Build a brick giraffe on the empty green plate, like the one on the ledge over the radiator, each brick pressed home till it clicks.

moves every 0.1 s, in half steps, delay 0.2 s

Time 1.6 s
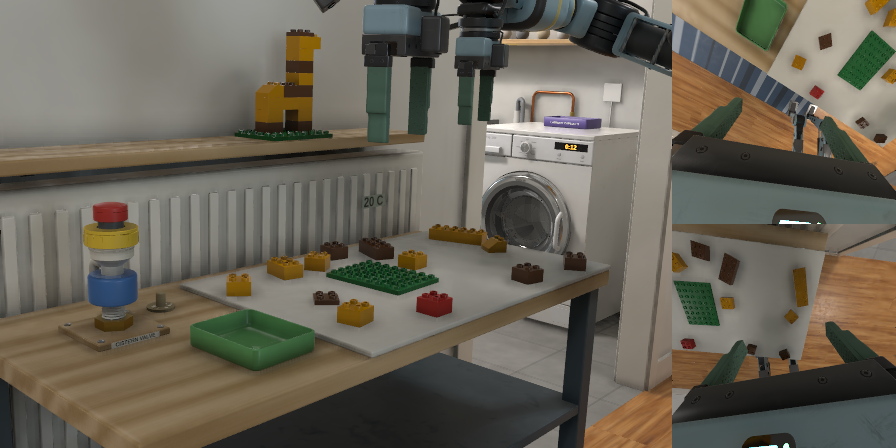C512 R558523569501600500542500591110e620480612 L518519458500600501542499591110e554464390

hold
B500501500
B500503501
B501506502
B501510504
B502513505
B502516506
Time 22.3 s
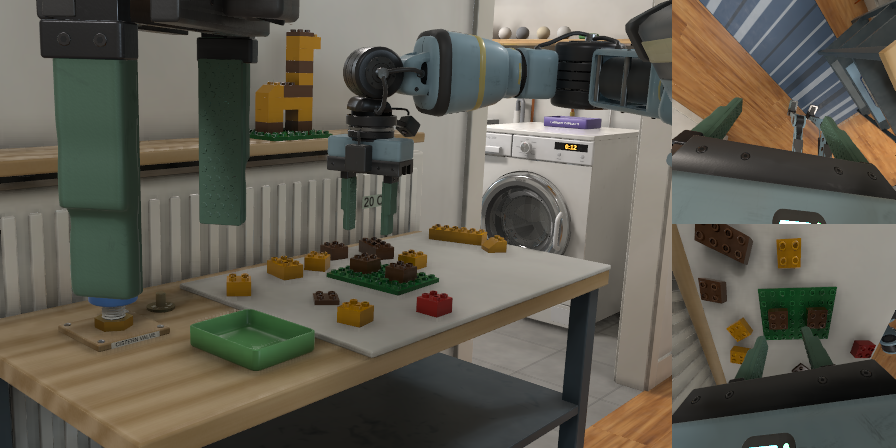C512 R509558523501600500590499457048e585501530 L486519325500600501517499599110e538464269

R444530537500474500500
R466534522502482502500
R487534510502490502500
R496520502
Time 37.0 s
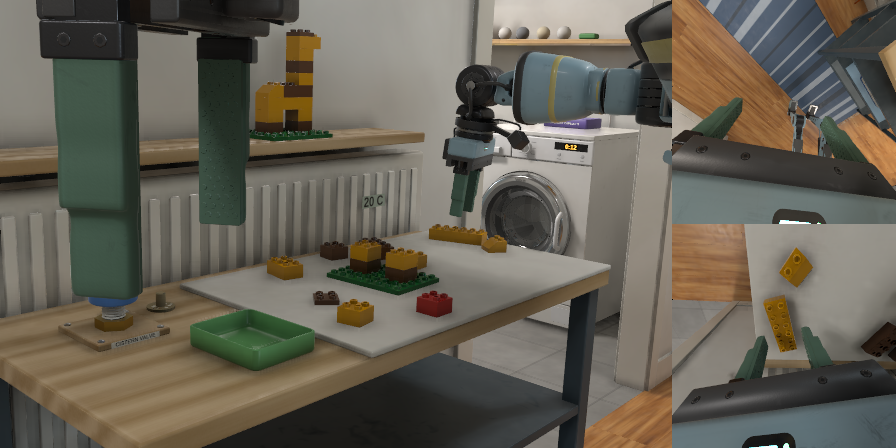C512 R557565584491599504454500411048e621508531 L486519325500600501517499599110e538464269

hold
hold
R496514500
R494528503500498498500
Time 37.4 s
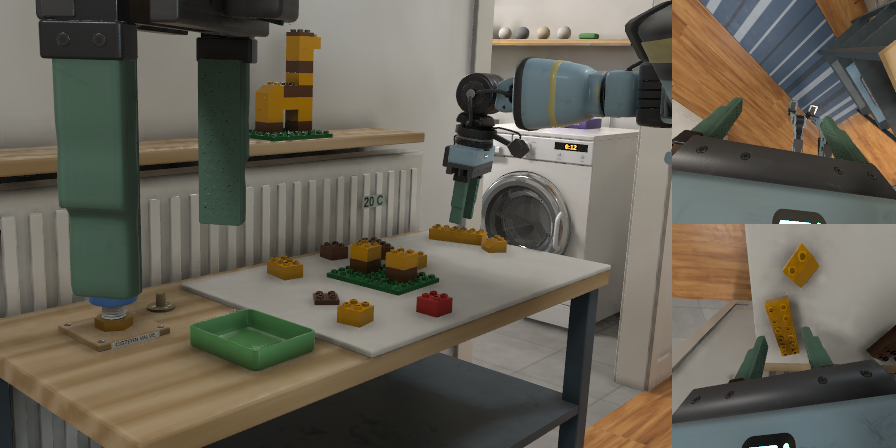C512 R557566584491599505454500411048e621508531 L486519325500600501517499599110e538464269

R496532502
R498526502
R498514500
hold
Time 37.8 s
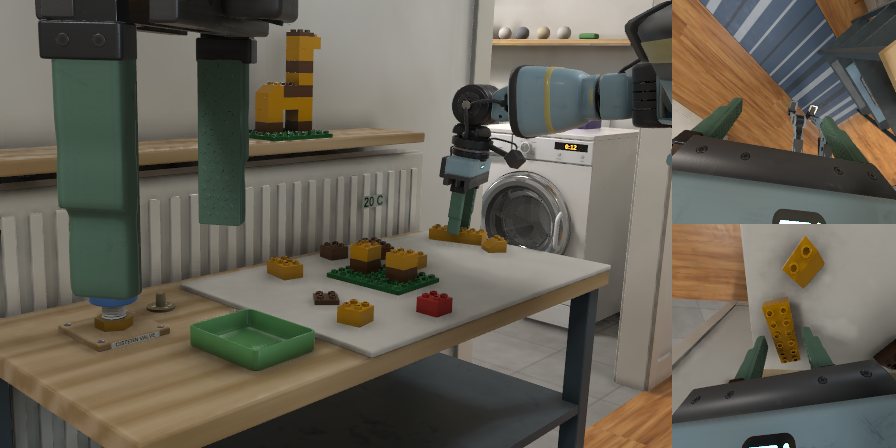C512 R556572585491600504454500411048e618508532 L486519325500600501517499599110e538464269

hold
hold
R500500502502500500460
R500500500500500500460
R500500500500500500460
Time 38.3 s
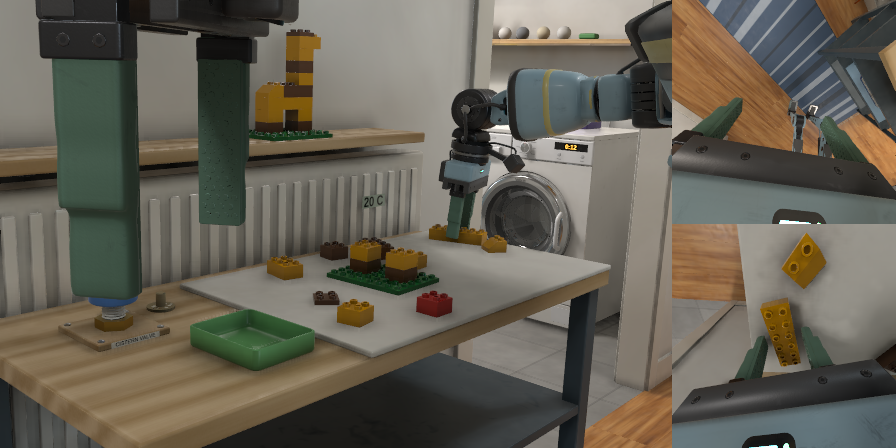C512 R556573585491600505454500411048e618508532 L486519325500600501517499599110e538464269

hold
R500498500
R500482500
R500462498
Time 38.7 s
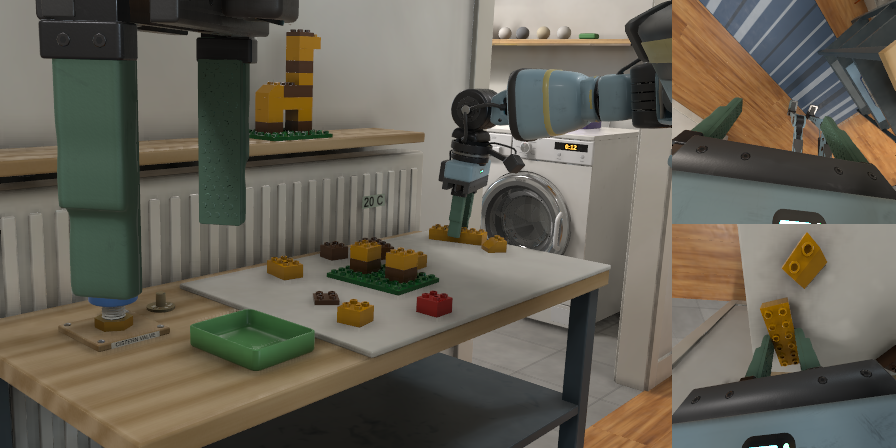C512 R556573585492600505454501411030e618508532 L486519325500600501517499599110e538464269

R499440494500504500500e508502497
R496426486500506500500e506502497
R482430462498508500500e504500500
R467444437498508500500e504500498
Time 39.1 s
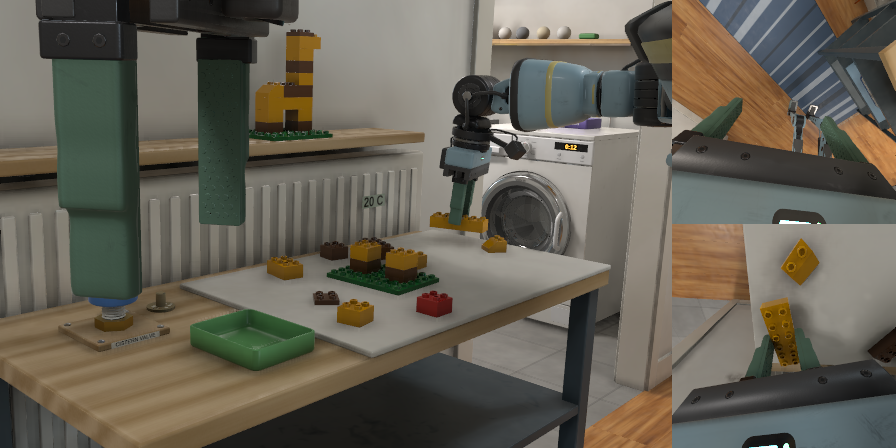C512 R556565584491599505453501412030e620508531 L486519325500600501517499599110e538465269

R457470420500508498500e500502500
R450488411500508498500
R449500409498508500500
R449500409498508500500
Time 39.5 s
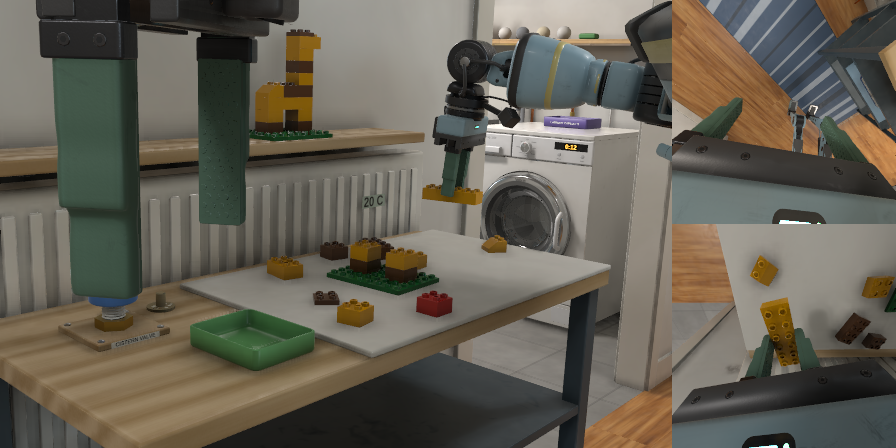C512 R548553570492600506448501415030e620508531 L486519325500600501517499599110e538465269

R450500411498508500500
R447500409498508500500
R447500407500508500500
R449500409500508500500
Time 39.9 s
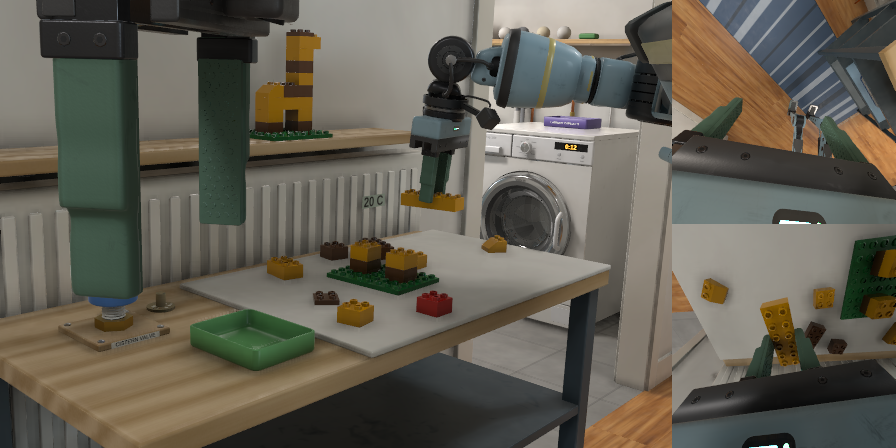C512 R539553552493600506443501418030e617507532 L486519325500600501517499599110e538465269

R450500411498508500500
R450504413498508500500
R455510423500508500500e448482500 Le500498500
R465518438500506500500
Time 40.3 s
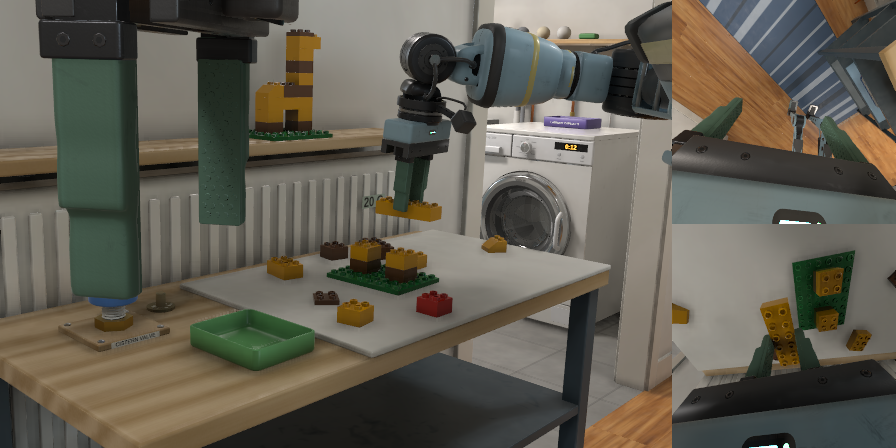C512 R528553533493600507438501422030e608504533 L486519325500600501517499599110e538465269

R477522460498504500500
R490526483
R498516496
hold
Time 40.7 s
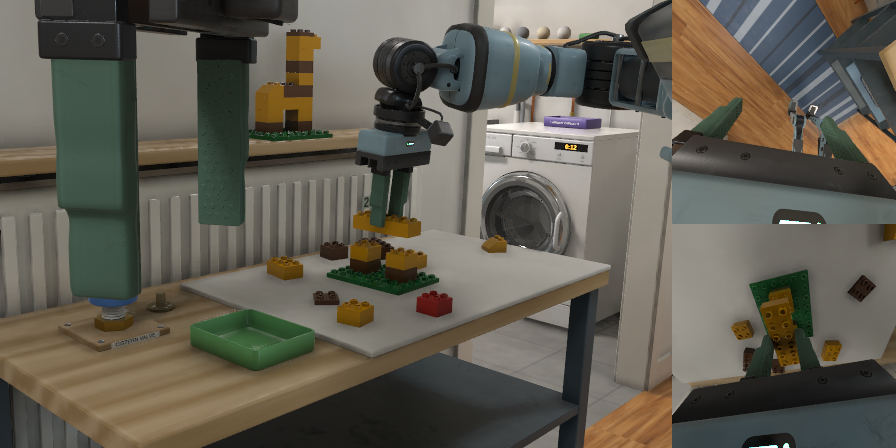C512 R520557518494600506434501425030e598502532 L486519325500600501517499599110e538464269

R500500500
hold
R500502500
R500510500
R500518500500502502500
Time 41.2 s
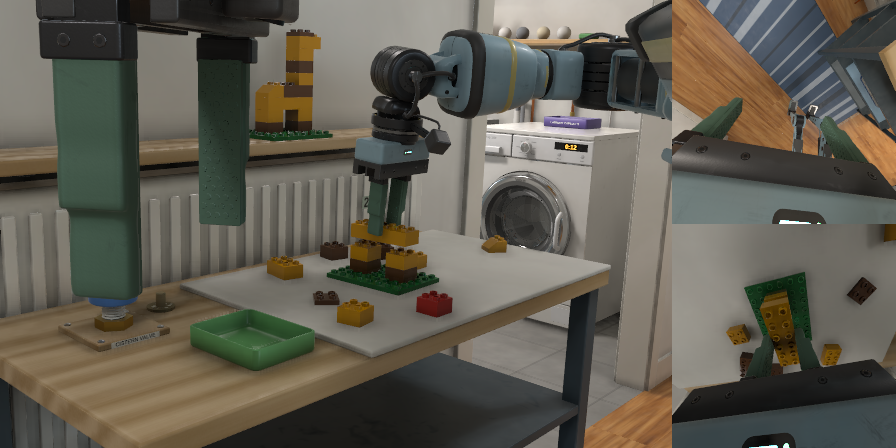C512 R519558518494600506434501425030e598502532 L486519325500600501517499599110e538464269

R500514502
R502506502
R502516500
R500526500
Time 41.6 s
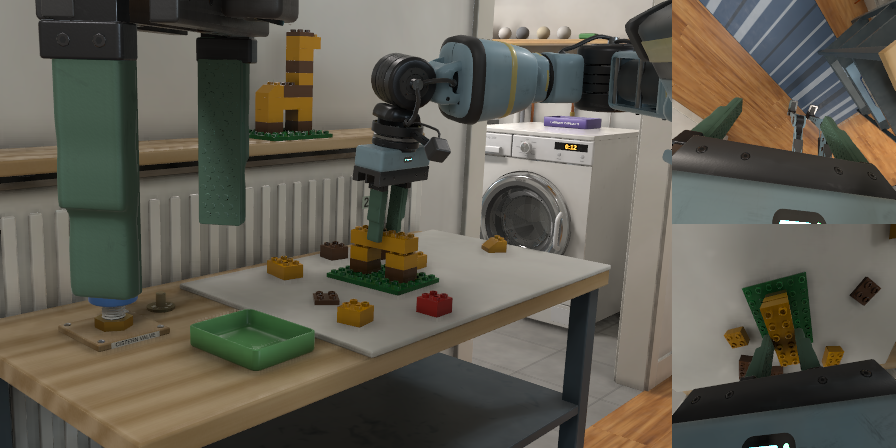C512 R519561518493600506434500425030e598503533 L486519325500600501517499599110e538464269

R500532500
R502530500
R502518500
R502506500
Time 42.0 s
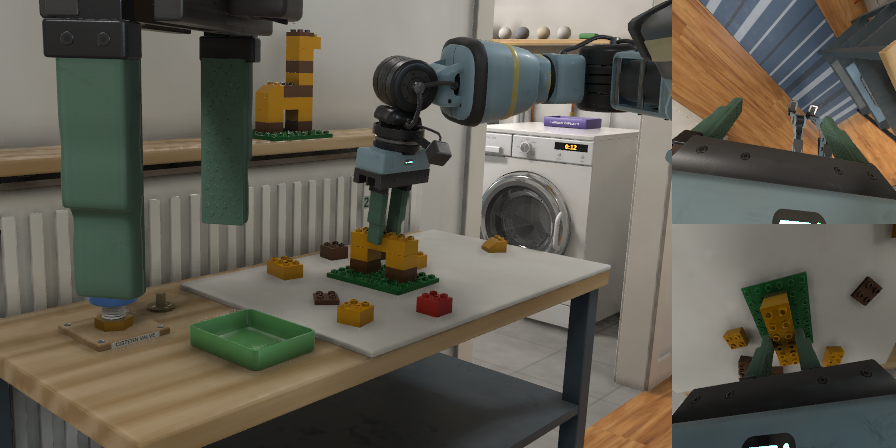C512 R519562518492599507434500425030e598503533 L486519325500600501517499599110e538464269

R502502500
hold
hold
hold
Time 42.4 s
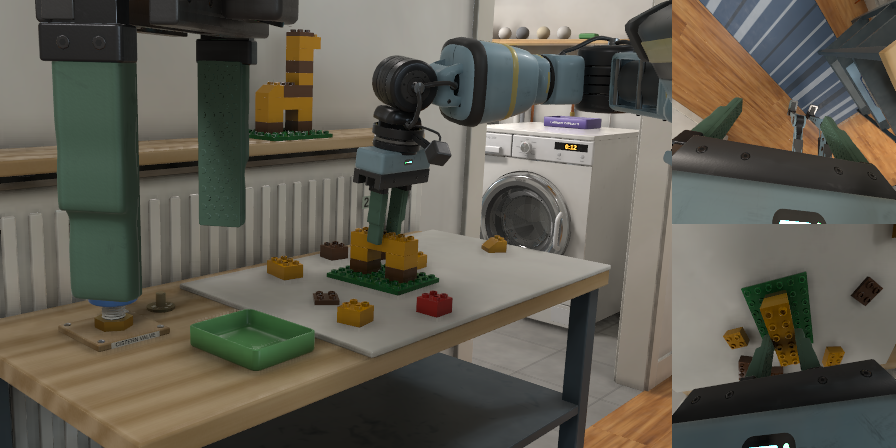C512 R519562518492599507434500425030e598503533 L486519325500600501517499599110e538464269

R500502500498500498518
hold
hold
hold
R500496500
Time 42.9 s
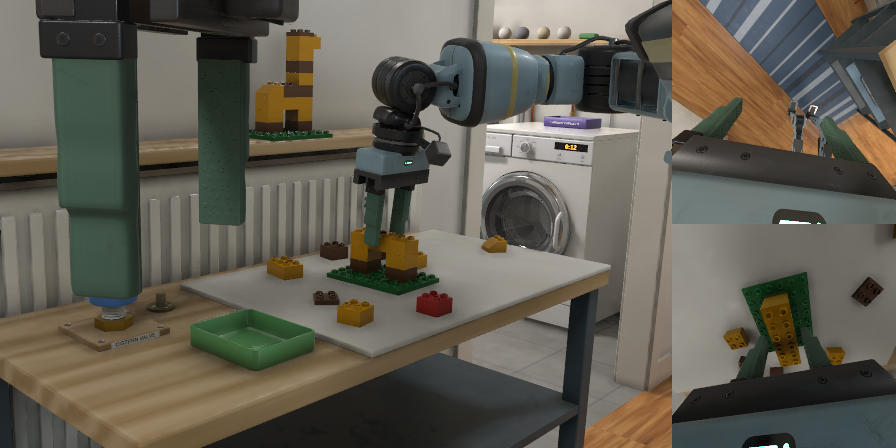C512 R520562518493600507434500425048e598503533 L486519325500600501517499599110e538464269

R500482500
R500464504
R501454522500510500500
R502456548500520500500
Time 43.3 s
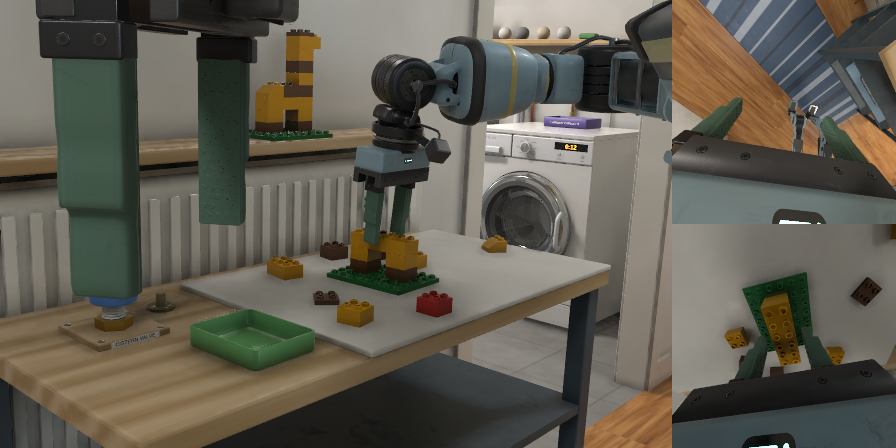C512 R519559518493600506434500425048e598502533 L486519325500600501517499599110e538464269

R501478576500526502500
R501506595500530500500
R500524603500532500500
R499530601502530500500
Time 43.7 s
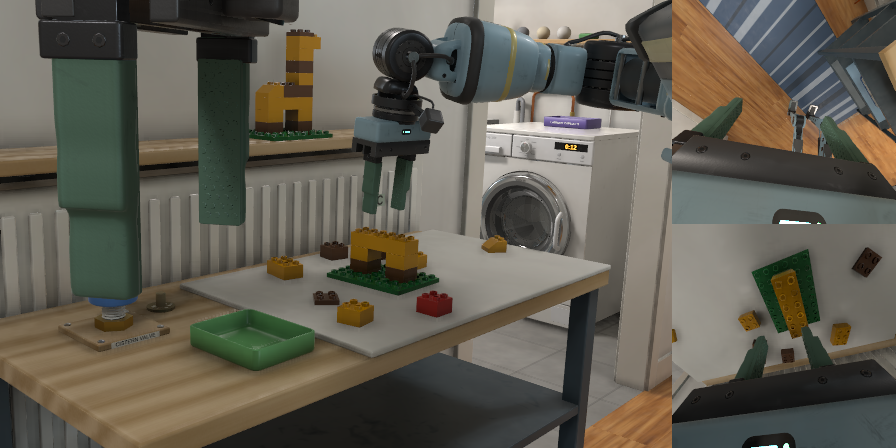C512 R520552531493600507423500436048e600502533 L486519325500600501517499599110e538464269

R500538585502528500500e490498499 Le500500500
R499546564502524502500
R498542536502516502500
R500536514502508500500
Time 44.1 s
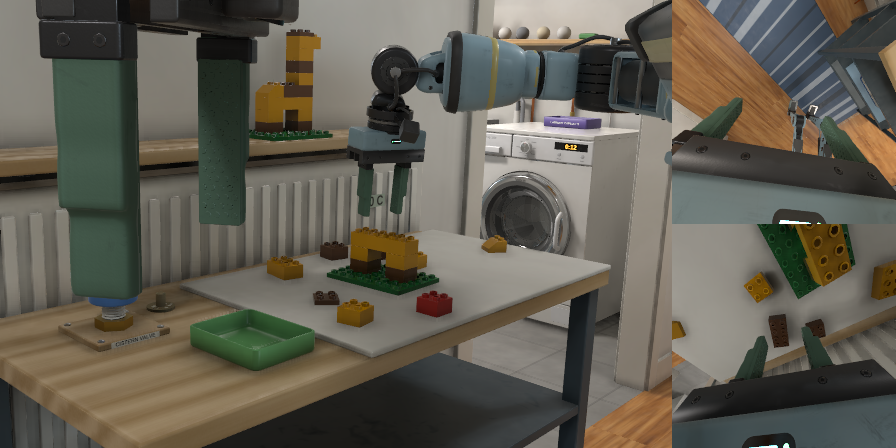C512 R520560551496600509411500455048e598503532 L486519325500600501517499599110e538464269

R498520504
hold
R500500500500500500500
hold
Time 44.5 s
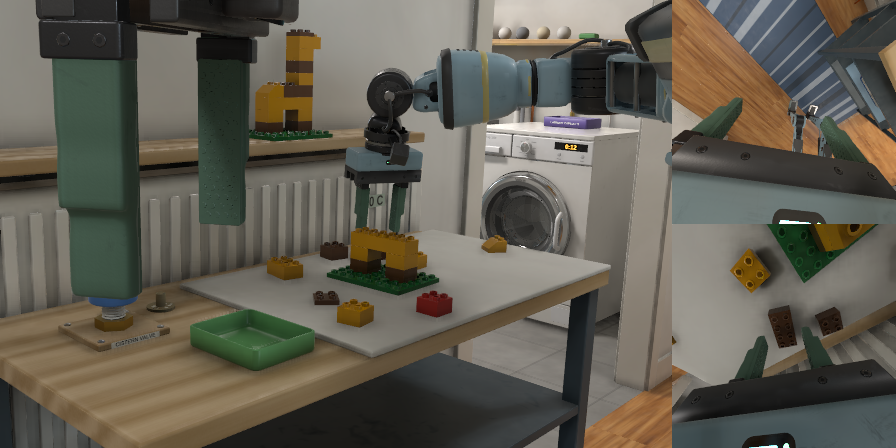C512 R519566554496599510408500460048e596503532 L486519325500600501517499599110e538464269

R500504500
R500516500
R500528502498500498500
R498532504
R498528504
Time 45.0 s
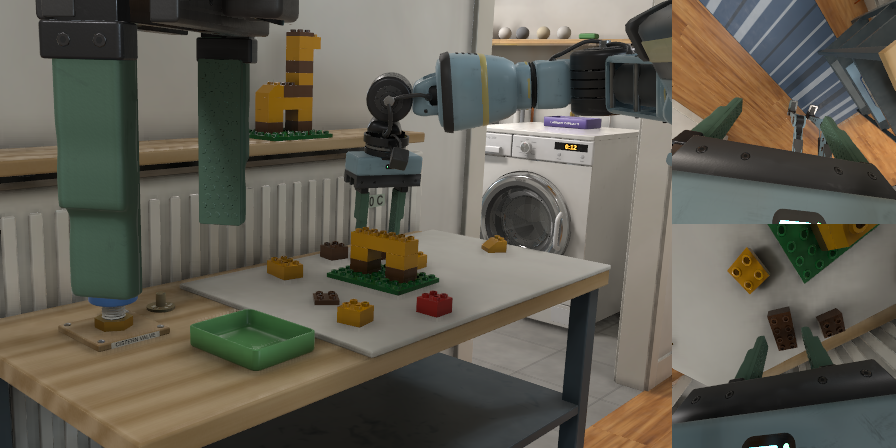C512 R519569554496600509408500460048e596504532 L486519325500600501517499599110e538464269

R500516502
R500504500
hold
hold
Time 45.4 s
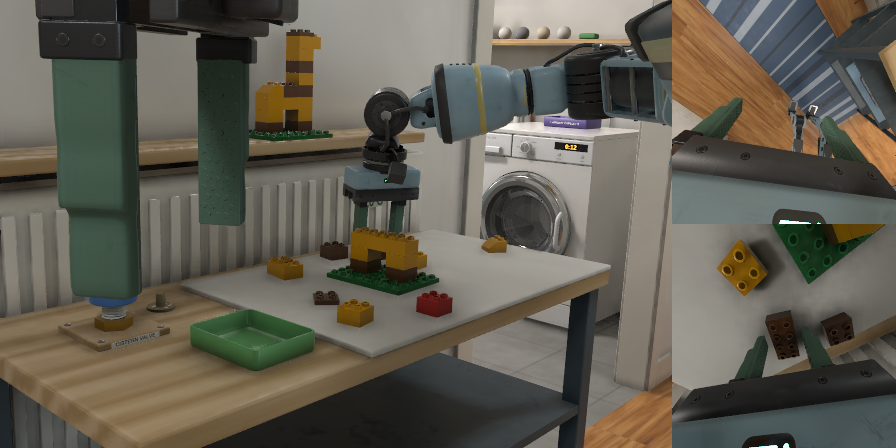C512 R519573555497600509408500460048e595505532 L486519325500600501517499599110e538464269

R500500500500502500460
R500500500500502500460
R500500500500500500460
R500500500500500500468
hold
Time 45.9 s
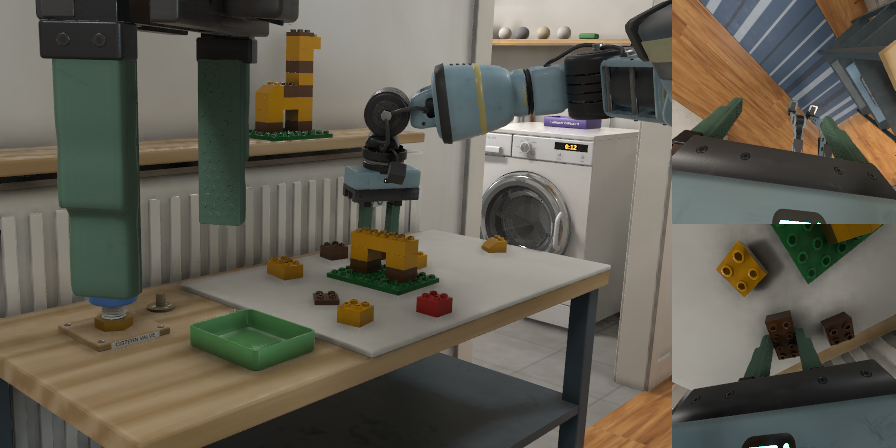C512 R519573555497600509408500461031e595505532 L486519325500600501517499599110e538464269

hold
R500490500
R502472498500498500500
R500452486500492500500
R498440466500484500500
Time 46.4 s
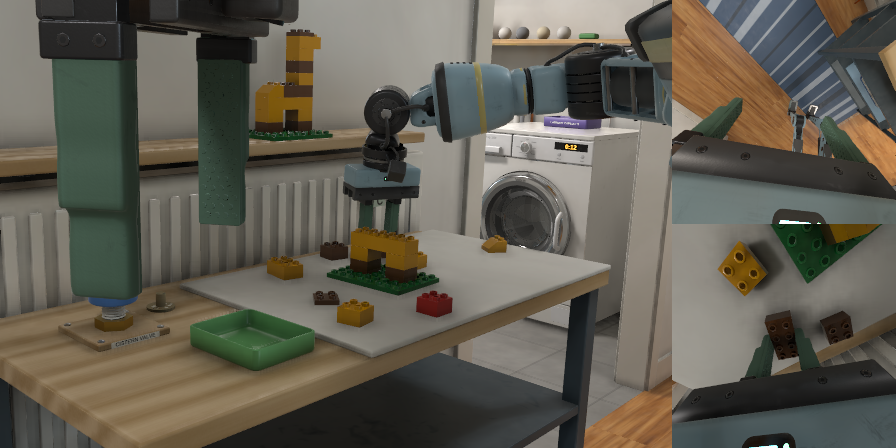C512 R519570555497600509408500460030e596504532 L486519325500600501517499599110e538464269

R496436444500476500500
R493440424498470500500
R492446412498470500500
R491450408498470498500
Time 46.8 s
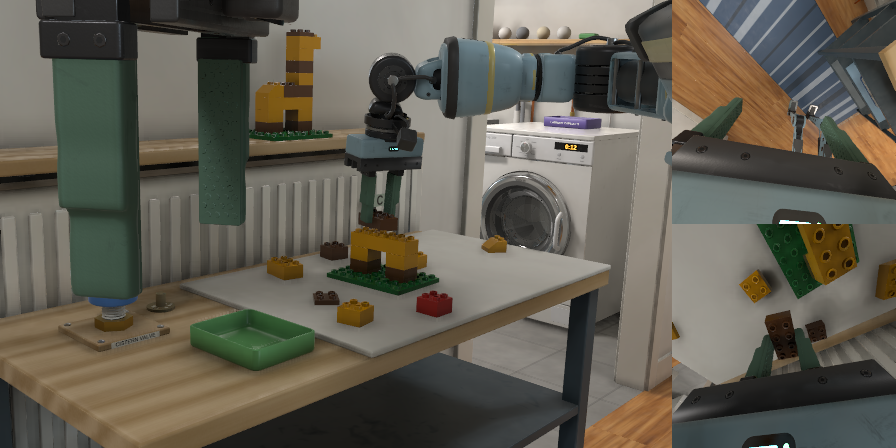C512 R518557543495600508416500445030e598503532 L486519325500600501517499599110e538464269

R492466412498470498500e490484497 Le500500500
R493490422498474500500
R494510446498482500500
R497526474498490498500
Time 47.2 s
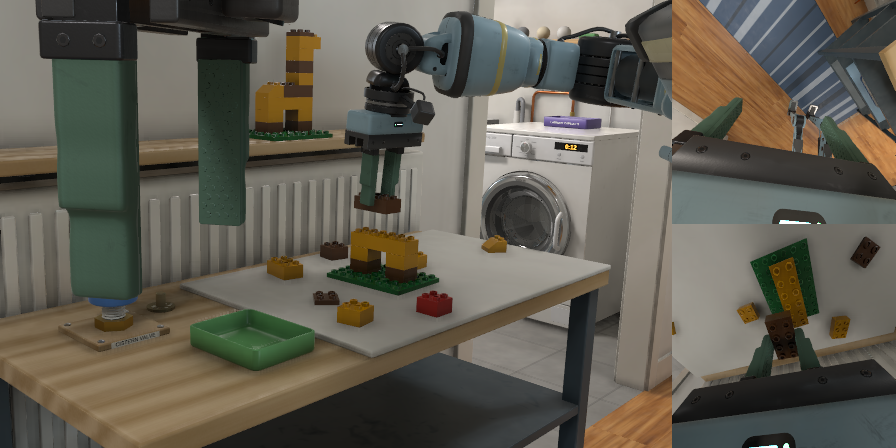C512 R517550524493600506430499429030e597500532 L486519325500600501517499599110e538464269

R499524494
R500512500500498500500
hold
hold
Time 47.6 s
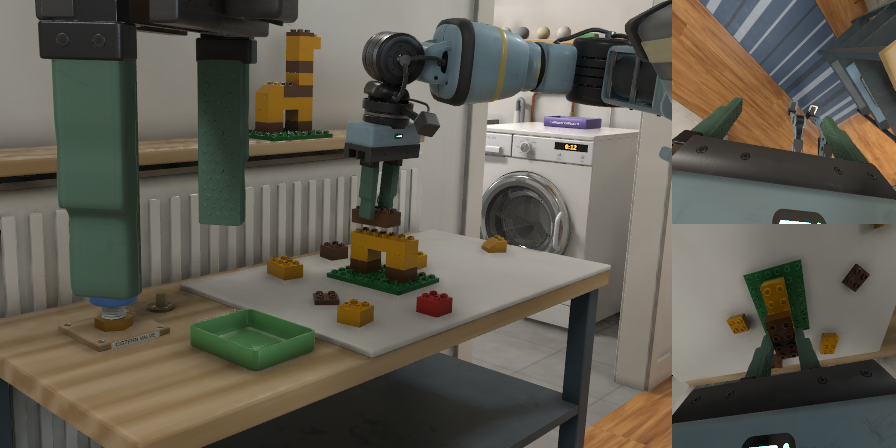C512 R516554521494600505434499425030e596501532 L486519325500600501517499599110e538464269

hold
R500510498502500502500
R500518498504500502500
R500514498
R500506498
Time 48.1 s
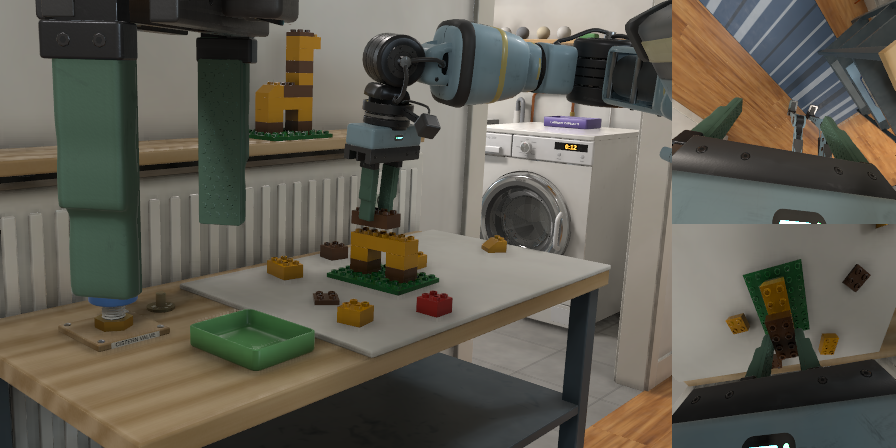C512 R517555521493600506434500425030e596501532 L486519325500600501517499599110e538464269

R500516498
R500526500
R500532500
R500528500
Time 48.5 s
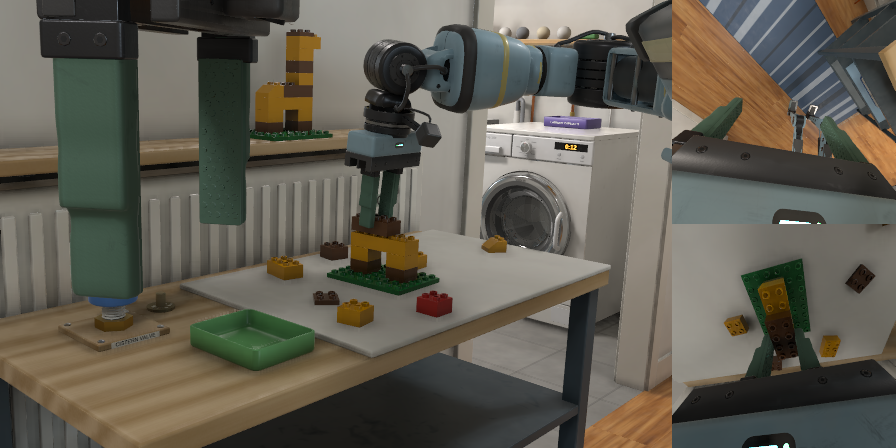C512 R517557521493599507434500425030e596502532 L486519325500600501517499599110e538464269

R500516500
R500504500
R500502500
hold
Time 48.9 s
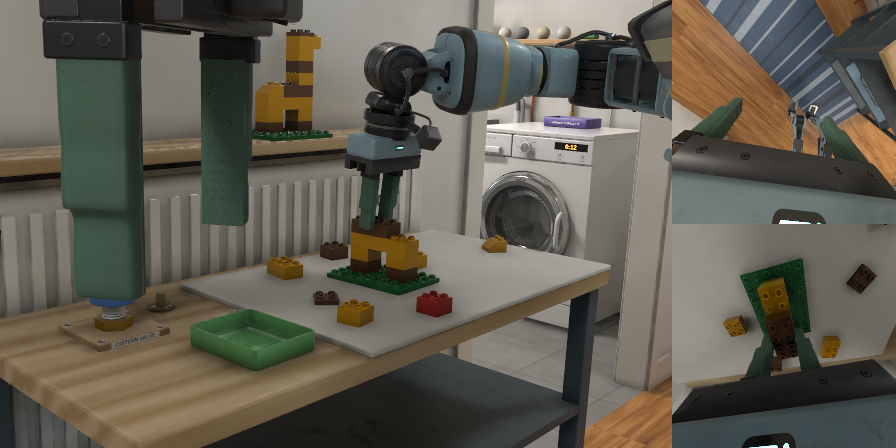C512 R516557521493599507434500425030e596502532 L486519325500600501517499599110e538464269

hold
R500502500500500498518
hold
hold
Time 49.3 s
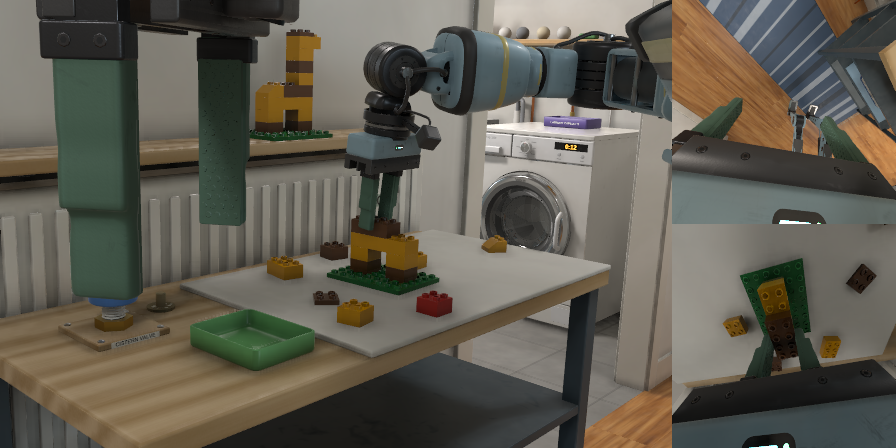C512 R516557521493599507434501425031e596502532 L486519325500600501517499599110e538464269

hold
R500496500
R500480500
R502462502500498500500
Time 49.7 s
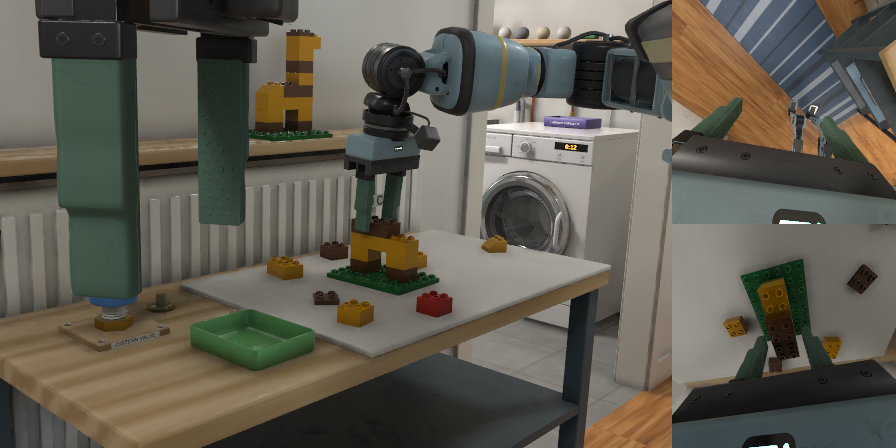C512 R517557521494600507434501425048e595502532 L486519325500600501517499599110e538464269

R518452514498490500500
R536454532498480498500
R558476552498470498500
R572500564498466496500
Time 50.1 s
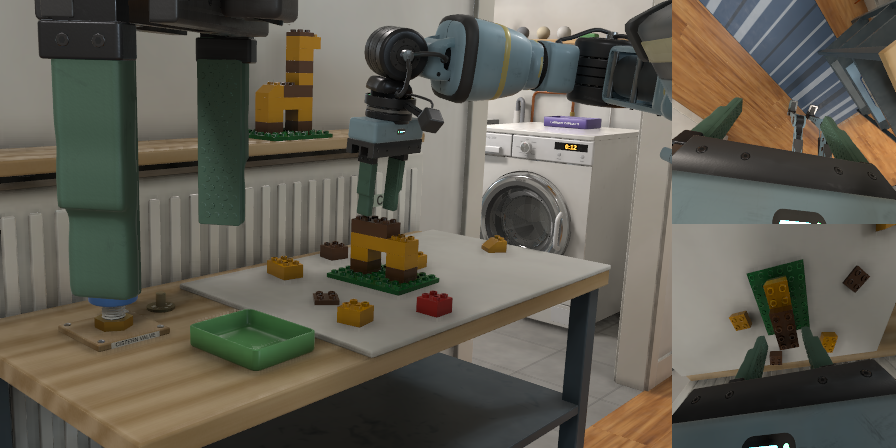C512 R518550522493600506436501423048e597501532 L485519325500600501517499599110e538464269

R578514570500464496500
R578520568500464496500
R578522568500464496500e565524488
R578520570500464496500e559526487
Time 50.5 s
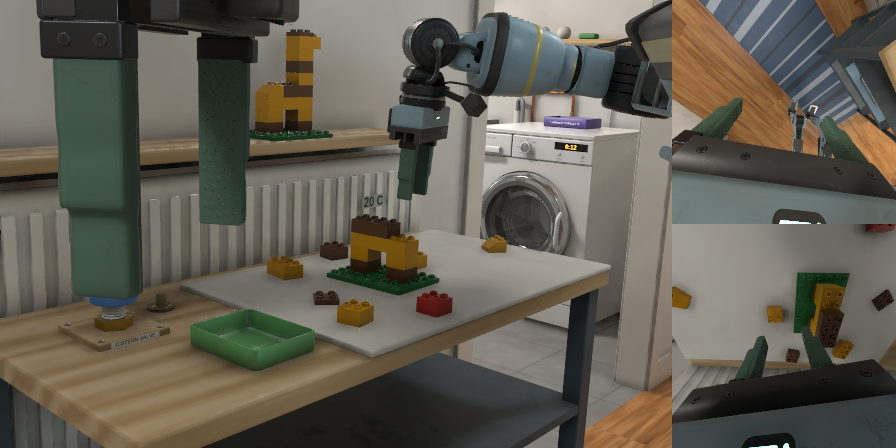C512 R532548535494600503457500410048e612504533 L486519325500600501517499599110e538464269

R578520570500464496500e551522488
R578520570500464496500e547520487
R578524570500464496500e541516487
R574526566502464496500e535512488
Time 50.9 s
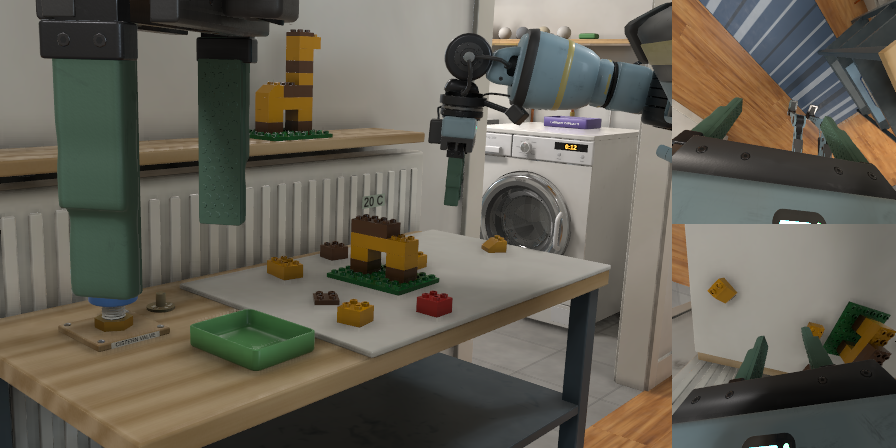C512 R552553552497600500486500401048e628511529 L486519325500600501517499599110e538465269

R563534557502466496500e529510489
R549542545502472496500
R529542525502480498500
R511536509
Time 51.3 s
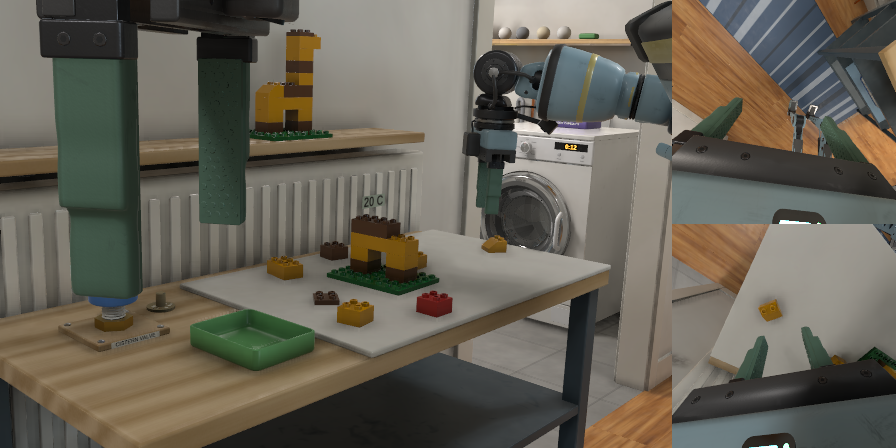C512 R567560565499600500511500401048e634513527 L486519325500600501517499599110e538464269

R500520502500496500500
hold
hold
hold
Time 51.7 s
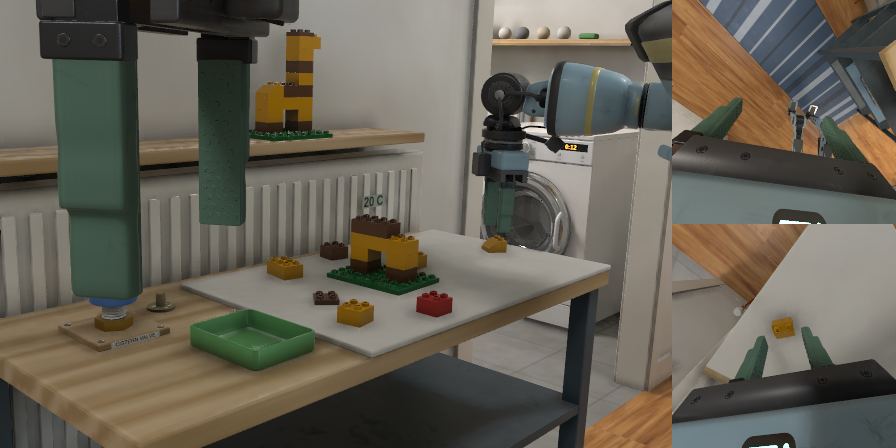C512 R569566567500600500519500402048e635513527 L486519325500600501517499599110e538464269

R500516500
R498530500
R498532500
R498526500
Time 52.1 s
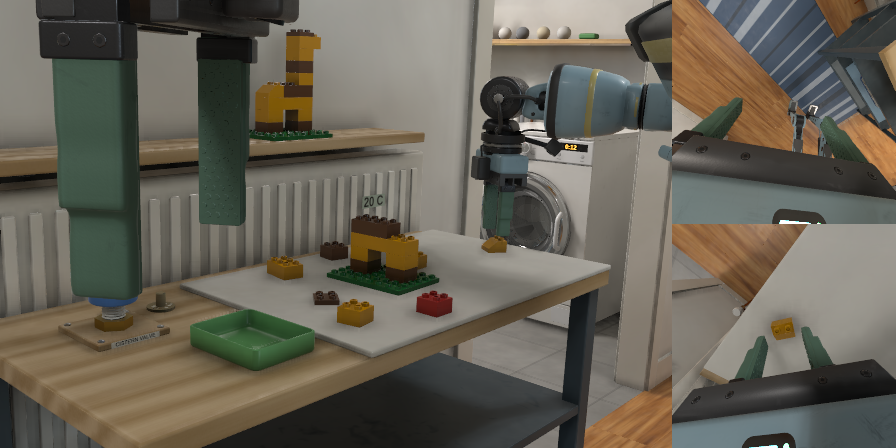C512 R569568567500600500519500402048e635513527 L486519325500600501517499599110e538464269

R500516500
hold
hold
hold
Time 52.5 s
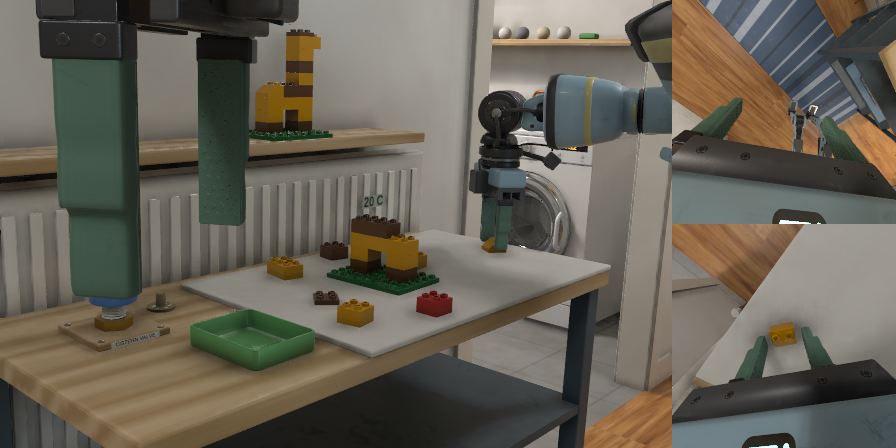C512 R569573567500600500519500402048e634513527 L486519325500600501517499599110e538464269

R500500500500498500460
R500500500500498500460
R500500500500500500460
R500500500500500500468
hold
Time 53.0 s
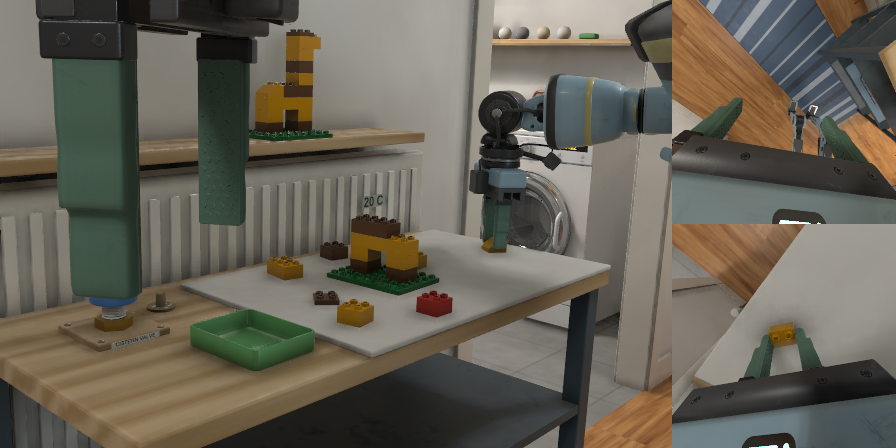C512 R569573567500600500519500402030e634513527 L486519325500600501517499599110e538464269

hold
R500492500e498508500
R498474496
R491466489500488500500
R481468476500470500500
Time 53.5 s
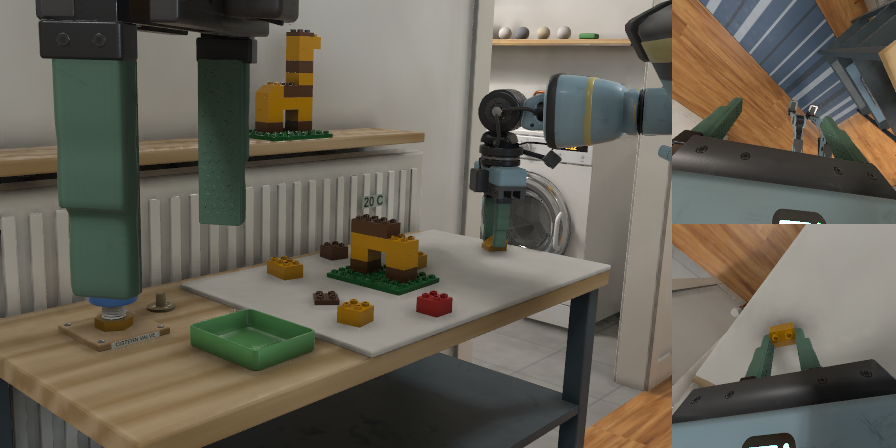C512 R569571567500600500519500402030e634514527 L486519325500600501517499599110e538464269

R469470461500454500500
R460472450500440500500
R455472445500434498500e483496506
R453474441500432500500e475498509
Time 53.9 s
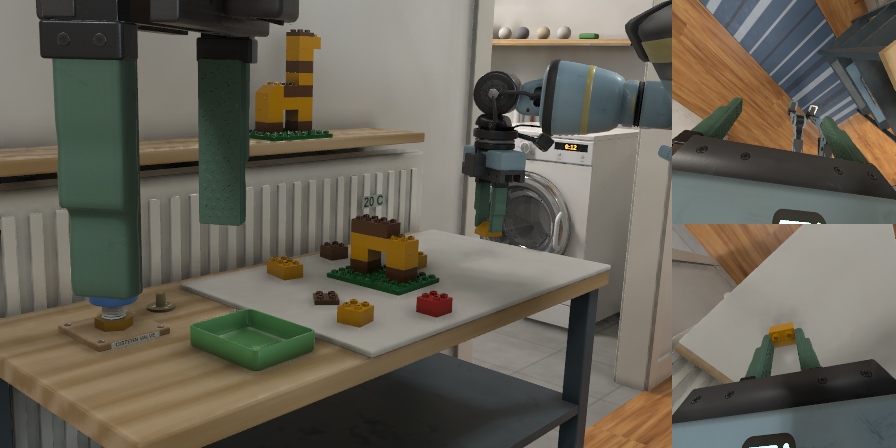C512 R563564560500600500550500413030e633512528 L486519325500600501517499599110e538464269

R453476441500432500500e475492509
R453476441500432500500e471490509
R453476441500432500500
R453476441500430500500
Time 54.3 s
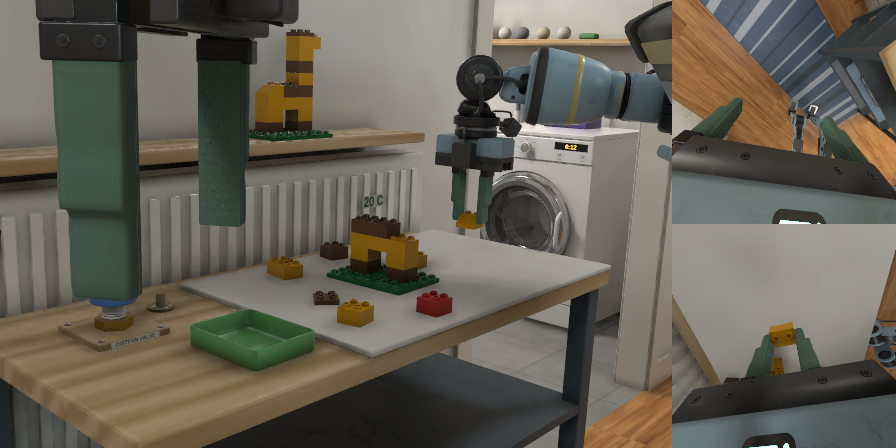C512 R554559548500600500583500444030e629511529 L486519325500600501517499599110e538465269

R453476441500432498500
R453476441500432498500
R455478439500432500500
R455476441500432500500
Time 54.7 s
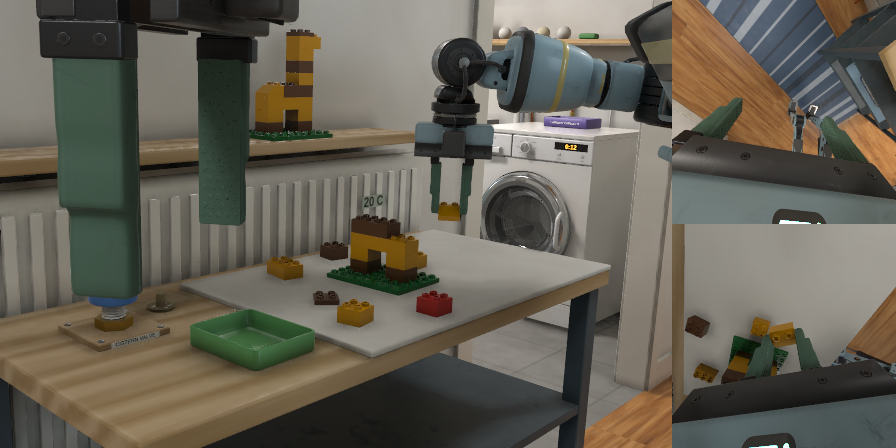C512 R542553534501600500600499500030e618507532 L486519325500600501517499599110e538464269

R453476441500432500500
R453478441500432500500
R455484445500436500500
R460494450500444500500e452480500 Le500500500
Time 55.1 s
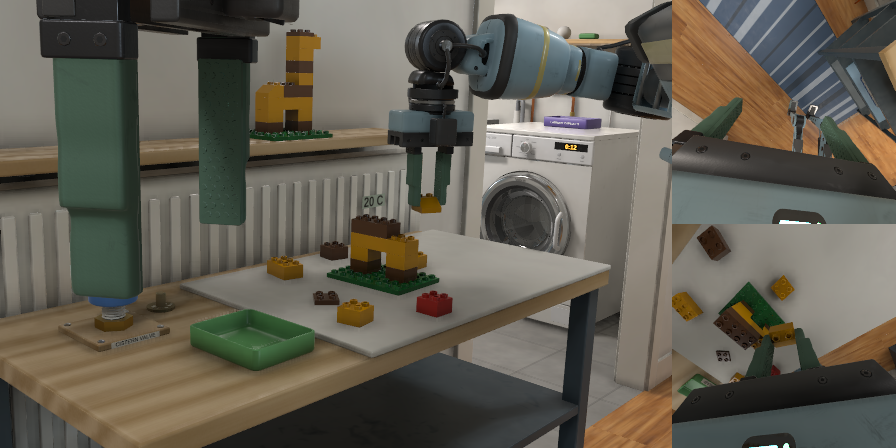C512 R532548521501600501587499549030e607503533 L486519325500600501517499599110e538464269

R472506463500460500500
R486516481500476500500
R495518493
R498510498500498500500
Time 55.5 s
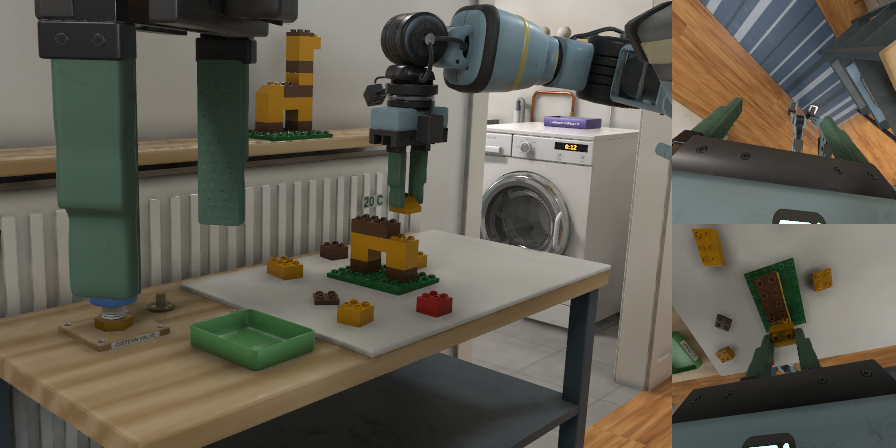C512 R526549512501600501567499574030e599501532 L486519325500600501517499599110e538464269

hold
hold
hold
R502506500
R504512500498500500500
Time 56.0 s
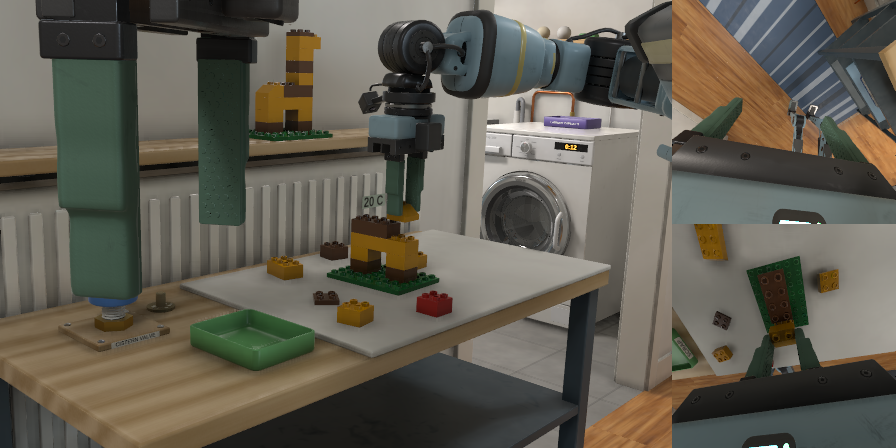C512 R525550512501600501566499575030e599501532 L486519325500600501517499599110e538464269

R502516500
R502520502
R500524502
R500522502
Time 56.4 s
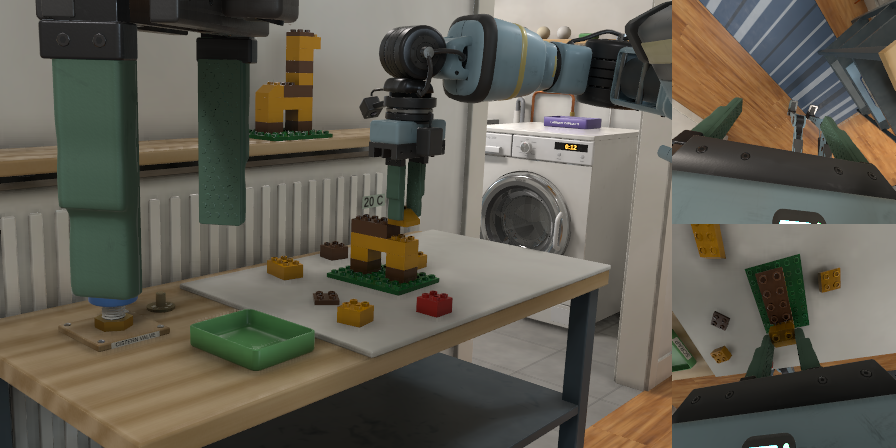C512 R526552512501600500566500575030e600501533 L486519325500600501517499599110e538464269

R498514500
hold
R498512500
R500520500
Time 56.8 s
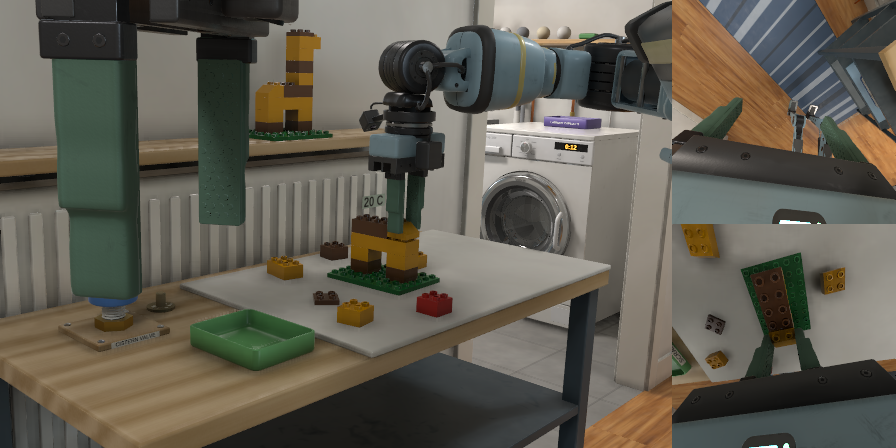C512 R526556512501600500566500575030e600502533 L486519325500600501517499599110e538464269

R500520500
R500518500
R500512500
R500504500
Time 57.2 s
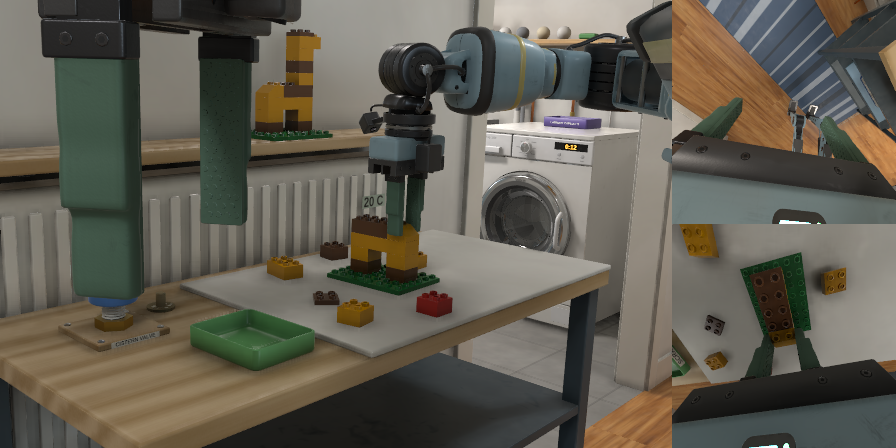C512 R526557512501600500566500575030e600502533 L486519325500600501517499599110e538464269

R500502500
hold
hold
R500502500500500500518
hold
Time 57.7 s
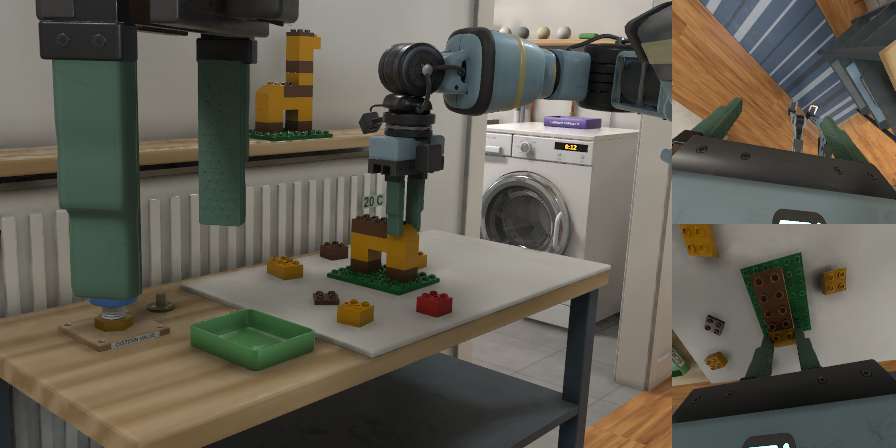C512 R526557512501600500566500575030e600503533 L486519325500600501517499599110e538464269

hold
hold
R500490500
R500472500
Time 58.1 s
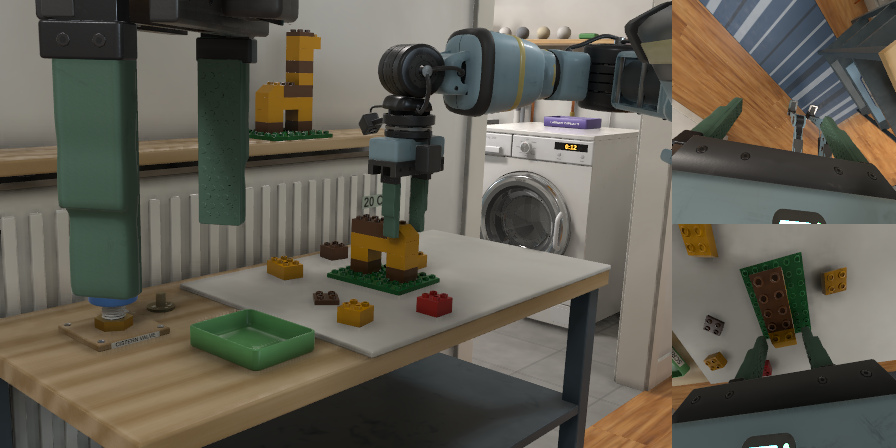C512 R526558512501600500566499575048e600503533 L486519325500600501517499599110e538464269

R495458489
R486452469500498500500
R476466444500494500500
R467496421500492500500e443480490
